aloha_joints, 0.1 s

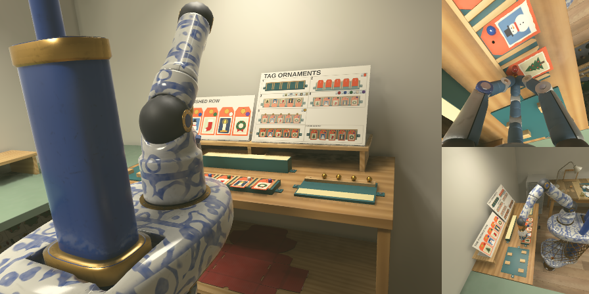R joints -7 42 30 104 -30 42 -66, 462 231 902, 0 0 -100, -50 87 0, 1, tips 0 -9 147, 7 4 148, -7 4 148. Torso joints 585. Base. Camera -490 -428 1248, 85 47 -24, 46 -88 -9
[-0.121, 0.739, 0.527, 1.813, -0.526, 0.734, -1.157, 0.01, 0.000, -0.009, 0.147, 0.007, 0.004, 0.148, -0.007, 0.004, 0.148, 0.585, 0.000, 0.000, 0.000]

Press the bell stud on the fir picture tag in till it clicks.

[-0.126, 0.751, 0.520, 1.812, -0.533, 0.725, -1.153, 0.00, 0.000, -0.004, 0.145, -0.001, 0.000, 0.144, 0.001, 0.000, 0.144, 0.585, 0.000, 0.000, 0.000]
